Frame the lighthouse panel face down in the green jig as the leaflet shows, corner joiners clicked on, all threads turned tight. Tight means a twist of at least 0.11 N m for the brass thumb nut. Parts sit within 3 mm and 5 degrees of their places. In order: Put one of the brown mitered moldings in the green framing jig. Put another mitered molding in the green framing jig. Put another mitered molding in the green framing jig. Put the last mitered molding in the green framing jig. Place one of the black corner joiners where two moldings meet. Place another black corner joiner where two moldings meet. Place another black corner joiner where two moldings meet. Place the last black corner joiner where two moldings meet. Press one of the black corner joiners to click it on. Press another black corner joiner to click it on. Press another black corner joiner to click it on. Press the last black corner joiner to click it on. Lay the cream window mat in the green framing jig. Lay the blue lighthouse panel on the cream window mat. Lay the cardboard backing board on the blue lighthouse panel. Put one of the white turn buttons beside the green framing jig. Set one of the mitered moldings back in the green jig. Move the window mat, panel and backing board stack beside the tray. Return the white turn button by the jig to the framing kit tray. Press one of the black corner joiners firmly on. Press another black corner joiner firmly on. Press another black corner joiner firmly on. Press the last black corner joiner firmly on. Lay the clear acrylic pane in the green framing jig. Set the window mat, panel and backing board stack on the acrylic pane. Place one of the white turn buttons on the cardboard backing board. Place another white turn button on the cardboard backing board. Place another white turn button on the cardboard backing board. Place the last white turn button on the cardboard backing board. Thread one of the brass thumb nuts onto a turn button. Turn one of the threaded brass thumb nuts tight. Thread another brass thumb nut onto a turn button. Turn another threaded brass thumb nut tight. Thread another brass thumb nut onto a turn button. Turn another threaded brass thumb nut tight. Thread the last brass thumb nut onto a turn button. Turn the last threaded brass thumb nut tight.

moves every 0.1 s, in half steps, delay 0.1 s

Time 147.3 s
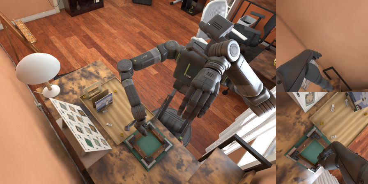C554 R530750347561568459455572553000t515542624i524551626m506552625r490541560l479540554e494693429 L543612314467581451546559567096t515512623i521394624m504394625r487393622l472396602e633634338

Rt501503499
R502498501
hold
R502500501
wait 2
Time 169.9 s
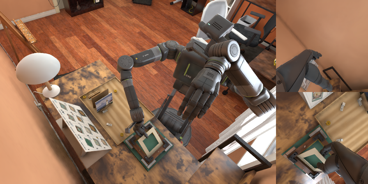C554 R530761348566564460450576541019t515530624i524564626m507564625r490541562l478539557e494684429 L543612314467581452546559567096t515512623i521394624m504394625r487393622l472396602e633634338

R500492503503504500500r500500502
R496482507507508498500r500500502l501500502
R494480510510512498500r500500502
R492486512510512498500
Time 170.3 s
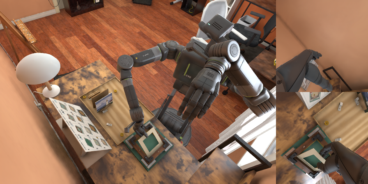C554 R529759349564565460453575547019t515530624i524564626m507564625r490541565l479539560e493683429 L543612314467581452546559567096t515512623i521394624m504394625r487393622l472396602e633634338

R492502512511510502500r500499501
R491520513510504506500
R492534512511500509500e509502484
R494538510511500509500
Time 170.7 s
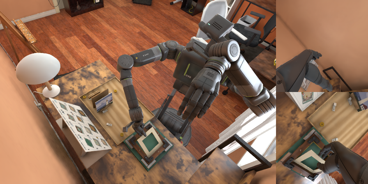C554 R527763352561570462453570554019t515530624i524564626m507564625r490540566l479539560e494683428 L543612314467581452546559567096t515512623i521394624m504394625r487393622l472396602e633634338

R496538507511500509500
R498540506512500511500
R496530507509500508500
R491520513506500505500
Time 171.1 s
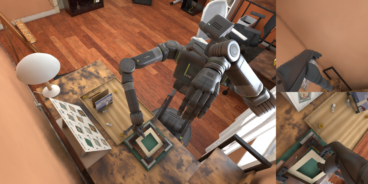C554 R525770353557576467449563558019t515530624i524564626m507564625r490540566l479539560e496685424 L543612314467581452546559567096t515512623i521394624m504394625r487393622l472396602e633634338

R487510518
R486504519
R490500515
hold
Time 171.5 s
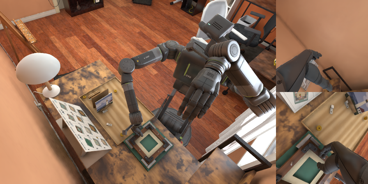C554 R522772356556577468448562559019t515530624i524564626m507564625r490540566l479539560e495686426 L543612314467581452546559567096t515512623i521394624m504394625r487393622l472396602e633634338

hold
R503496500
hold
hold
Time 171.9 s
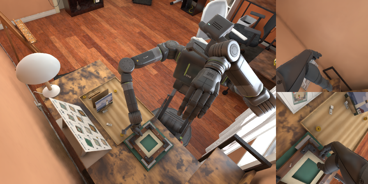C554 R522772357556577469448562559019t515530624i524564626m507564625r490540566l479539560e495686426 L543612314467581452546559567096t515512623i521394624m504394625r487393622l472396602e633634338

R502460501
R502420501e491452513
R500388503499500502500
R494384510502502504500i499499500m499501500
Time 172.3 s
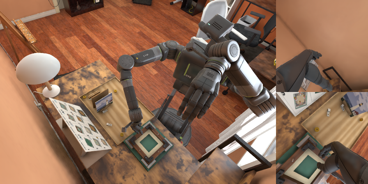C554 R522759357555577468448562559019t515530624i524564626m507564625r490540566l479539560e493678428 L543612314467581452546559567096t515512623i521394624m504394625r487393622l472396602e633634338

R476392527501502511500m499499500
R456408547501504520500
R439442567502506528500e483450562
R426468579502508534500e483462568
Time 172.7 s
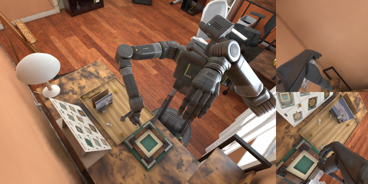C554 R514742365544584467443554561018t515530624i523563626m506563625r490540566l479539560e490667438 L543612314467581452546559567096t515512623i521394624m504394625r487393622l472396602e633634338

R421488585502508534500e484476573
R419496586504508535500e485486575
R421498585502510537500e489490570
R421496585502510537500
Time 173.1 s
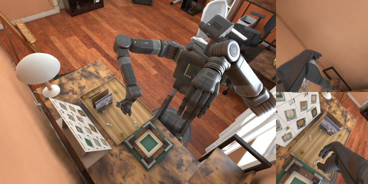C554 R496741382521592466435539566018t515530624i523563626m506563625r490540566l479539560e487663454 L543612314467581452546559567096t515512623i521394624m504394625r487393622l472396602e633634338

R422496583504508535500e491514574
R421498585505508536500e492526576
R421500585504510538500e495540575
R421498585504510538500
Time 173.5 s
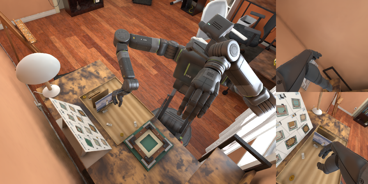C554 R479741399496595468432521570018t515530624i523563626m506563625r490540566l479539560e486668469 L543612314467581452546559567096t515512623i521394624m504394625r487393622l472396602e633634338

R421498585504510538500
R426502579504508535500e506532569
R442518563503508527500e505532549
R463532542503506518500e505530528
